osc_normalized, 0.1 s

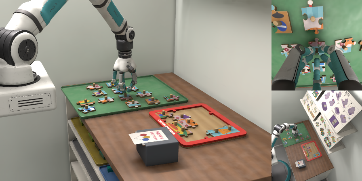R 549 357 812, 0 0 -100, -52 85 0, 24, tips 0 -20 146, 19 -6 146, 11 16 146, -11 16 147, -19 -6 146. Base. Camera -10 -1254 1423, 33 88 -34, 93 -36 0

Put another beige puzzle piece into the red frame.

[-0.001, -0.001, -0.039, 0.000, 0.000, 0.000, 0.71, 0.000, 0.000, 0.000, 0.000, 0.000, 0.000, 0.000, 0.000, 0.000, 0.003, -0.006, 0.000, 0.008, 0.003, -0.001, 0.000, 0.000, 0.000]
